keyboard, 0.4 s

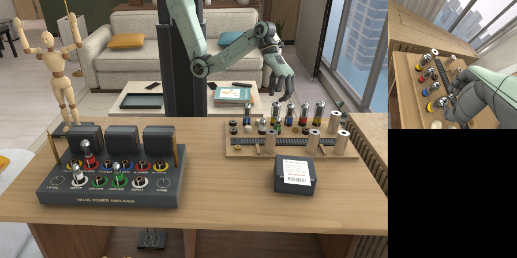R 320 551 1111, -12 99 -7, 51 0 -86, 43, tips 20 25 149, 31 87 150, 8 87 150, -13 49 80. Base. Camera 703, -2 53 85, 100 4 0

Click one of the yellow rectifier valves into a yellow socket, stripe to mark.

> f1 x1
